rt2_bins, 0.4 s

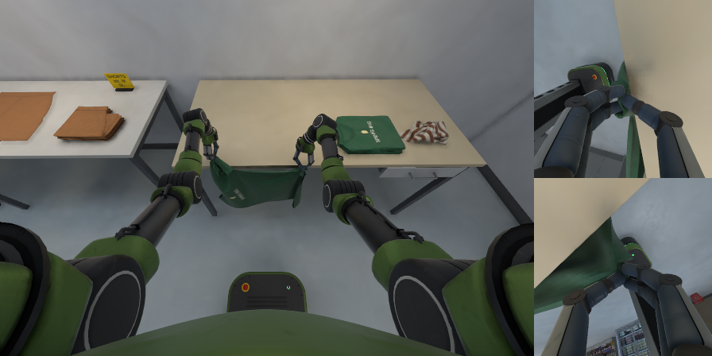R 646 -176 852, -40 0 -92, -49 -85 21, 0, tips 0 -5 141, 12 7 144, -12 7 144. L 702 274 860, -34 0 -94, 90 -28 -33, 0, tips 0 6 142, 12 -6 144, -12 -4 143. Base. Head 0 57. Camera 101 1 1606, 54 0 -84, 0 -100 0

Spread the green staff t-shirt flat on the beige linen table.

0 128 128 128 128 129 128 255 128 128 128 128 128 128 128 128 128 128 128 128 128 129 128 255 128 128 128 128 128 128 128 128 128 187 117 128 128 128
